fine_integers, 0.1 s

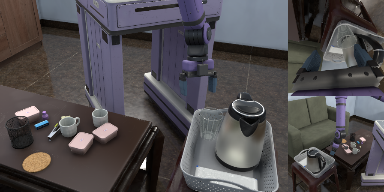R 744 -112 716, 31 -8 -95, 19 98 -2, 94. Camera 1428 -634 1213, -77 36 -53, 42 91 0
74420,-11221,71637,2626,28067,-680,9400

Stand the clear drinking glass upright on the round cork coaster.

76843,-8740,70717,2748,27874,-657,9400
